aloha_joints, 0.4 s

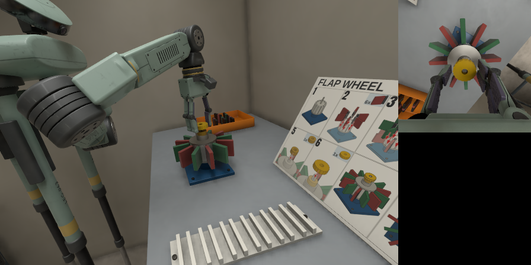R joints 82 108 -61 117 -60 105 107, 571 -113 171, 0 0 -100, -89 -45 0, 56. Torso joints 618. Base. Camera 464 -685 349, 16 93 -34, 97 -22 -14
[1.431, 1.889, -1.069, 2.047, -1.044, 1.836, 1.870, 0.46, 0.618, 0.000, 0.000, 0.000]

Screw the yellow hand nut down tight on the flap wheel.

[1.428, 1.882, -1.066, 2.046, -1.047, 1.842, 0.914, 0.46, 0.618, 0.000, 0.000, 0.000]
